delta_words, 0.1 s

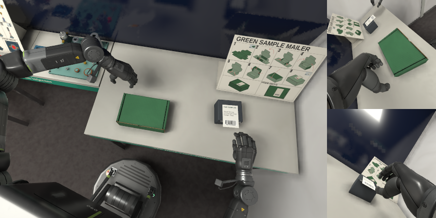R 320 788 143, 7 57 82, 5 -82 57, 26, tips 15 27 124, 21 68 125, 4 68 125, -13 67 122, -28 70 109. L -186 741 390, -17 98 2, -97 -17 14, 62, tips 15 -8 124, 21 -85 125, 4 -85 125, -13 -87 122, -27 -88 109. Base. Camera 1715, 0 94 34, 100 0 0

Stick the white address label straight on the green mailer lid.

R right 1 down 21 away 20 open 1t500500500i500500500l500500500 L near 1 open 1t500500500i501500500m500500500r500500500l500499500 B500500500
